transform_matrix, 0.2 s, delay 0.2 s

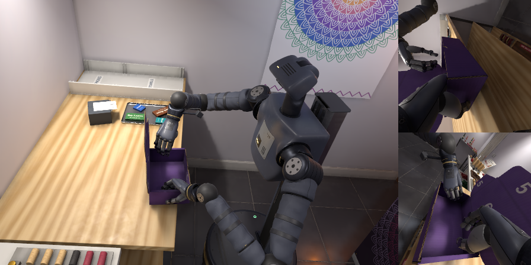R 495 -85 962, 9 4 -100, 42 90 7, 24, tips 15 27 125, 21 65 126, 4 67 126, -13 69 122, -28 68 110. L 508 108 879, 69 -1 -72, 1 100 0, 4, tips 15 -38 123, 20 -57 124, 4 -58 125, -12 -59 121, -28 -58 109. Base. Camera 587 858 1834, -18 -76 -62, -98 15 9
right matrix: -0.902 0.422 0.090 0.495 0.426 0.904 0.038 -0.085 -0.065 0.073 -0.995 0.962; gripper: 0.024; thumb: 0.015 0.027 0.125; index: 0.021 0.065 0.126; middle: 0.004 0.067 0.126; ring: -0.013 0.069 0.122; little: -0.028 0.068 0.110
left matrix: -0.725 0.009 0.689 0.508 0.004 1.000 -0.009 0.108 -0.689 -0.003 -0.725 0.879; gripper: 0.004; thumb: 0.015 -0.038 0.123; index: 0.020 -0.057 0.124; middle: 0.004 -0.058 0.125; ring: -0.012 -0.059 0.121; little: -0.028 -0.058 0.109
base: 0.000 0.000 0.000

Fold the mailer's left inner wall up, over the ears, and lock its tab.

right matrix: -0.977 0.159 0.138 0.501 0.173 0.980 0.094 -0.113 -0.121 0.116 -0.986 0.961; gripper: 0.000; thumb: 0.016 0.046 0.121; index: 0.021 0.052 0.124; middle: 0.004 0.056 0.125; ring: -0.013 0.058 0.121; little: -0.028 0.060 0.109
left matrix: -0.712 0.008 0.702 0.511 0.005 1.000 -0.006 0.108 -0.702 -0.001 -0.712 0.870; gripper: 0.000; thumb: 0.018 -0.053 0.117; index: 0.020 -0.049 0.121; middle: 0.004 -0.054 0.123; ring: -0.012 -0.058 0.120; little: -0.027 -0.058 0.109
